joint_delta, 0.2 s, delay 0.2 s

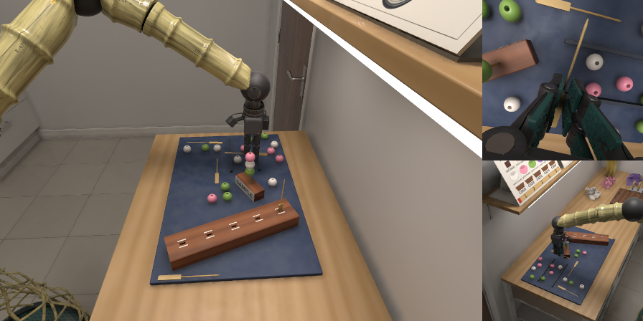R joints 126 9 -56 91 52 -58 -4, 632 -724 102, 5 4 -100, 96 26 6, 11. Torso joints 610. Base. Camera -140 -918 647, 77 23 -59, 29 -96 0

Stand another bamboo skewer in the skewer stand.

R581546487510541432538489 B500500500
